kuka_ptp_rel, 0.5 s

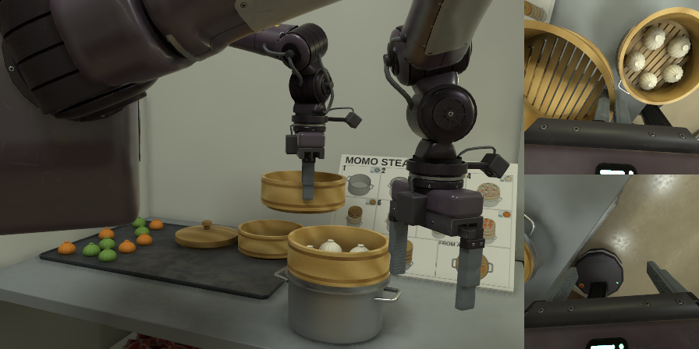R joints 113 39 -116 106 -75 14 154, 473 -177 182, 0 0 -100, 0 -100 0, 110. L joints 123 37 -123 101 -74 23 -51, 495 195 225, 0 0 -100, -37 -93 0, 6. Torso joints 764. Base. Camera 61 -628 400, 37 92 -15, 93 -38 1

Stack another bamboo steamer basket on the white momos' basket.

R: PTP_REL {A1 0.06, A2 0.02, A3 0.03, A4 0.06, A5 -0.04, A6 0.03, A7 0.03}
L: PTP_REL {A1 -0.10, A2 -15.73, A3 4.56, A4 -1.31, A5 3.59, A6 4.20, A7 13.95}
L: GRIP(0.1)
